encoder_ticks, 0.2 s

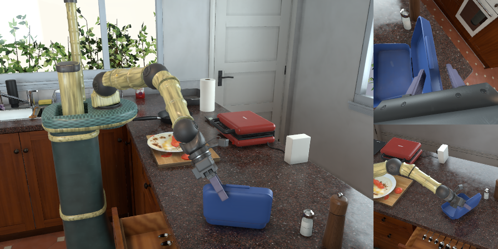R joints 61 73 -31 53 -105 -33 -99, 336 -749 156, 37 -53 -77, -40 -83 38, 52. Torso joints 856. Camera -17 -1513 655, 28 91 -32, 95 -30 0
2740,2879,1691,2653,857,1669,917,52,856

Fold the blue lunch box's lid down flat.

2722,2852,1720,2723,892,1707,857,52,856
